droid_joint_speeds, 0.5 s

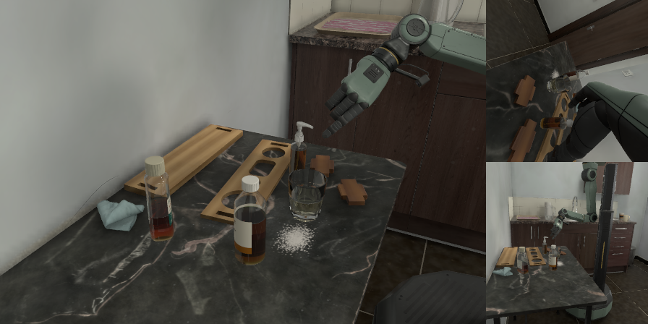R joints -37 -16 120 32 -65 -88, 352 320 140, 51 23 -83, -35 94 4, 69, tips 20 -4 149, 19 116 150, 8 52 89, -13 48 80. Torso joints 734. Base. Camera -206 1116 548, 66 -59 -47, -67 -74 0

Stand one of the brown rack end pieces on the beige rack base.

[0.38, 0.07, -0.65, 0.69, 0.09, -1.45, 0.40, 0.000, 0.000, 0.000, 0.000, 0.000, 0.000, 0.000, 0.000, 0.000, 0.000, 0.000, 0.000, 0.000, 0.000, 0.000, 0.000]
